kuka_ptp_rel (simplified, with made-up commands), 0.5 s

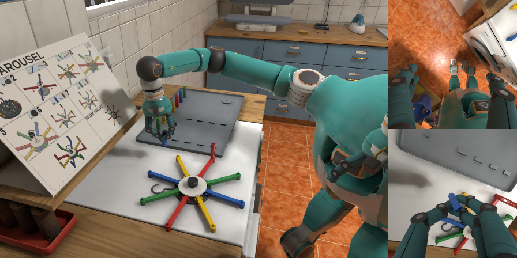R joints 100 87 -61 84 -78 102 48, 520 -410 94, -9 4 -99, -90 42 10, 0, tips 0 -5 144, 12 14 147, -12 0 143. L joints 118 64 -43 124 -59 112 6, 346 136 206, 0 0 -100, 0 -100 0, 126, tips 0 75 145, 12 -74 147, -12 -74 147. Torso joints 382. Base. Camera 807 272 589, -43 -73 -54, -86 51 -1

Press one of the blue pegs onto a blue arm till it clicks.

R: PTP_REL {A1 5.39, A2 -16.55, A3 -2.10, A4 -14.26, A5 -7.65, A6 4.56, A7 -24.12}
R: GRIP(0.6)
R: SET_thumb({thumb_x 0.0, thumb_y -1.2, thumb_z 1.1})
R: SET_index({index_x 0.0, index_y -0.8, index_z -1.3})
L: PTP_REL {A1 0.10, A2 -0.07, A3 -0.02, A4 0.03, A5 0.05, A6 0.00, A7 0.13}
